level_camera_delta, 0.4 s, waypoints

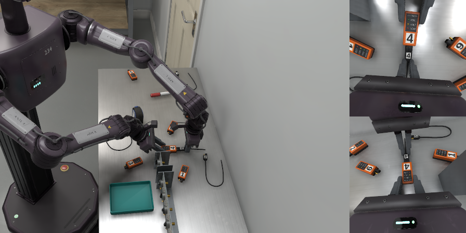R 67 1162 947, 72 69 8, 10 1 -99, 29. L 175 1168 959, -8 100 -1, -11 0 99, 9. Base. Camera 1182, 7 71 70, 99 -10 0

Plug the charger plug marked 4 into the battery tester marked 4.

R499501501500499501471 L490501498500500502498 B500500500
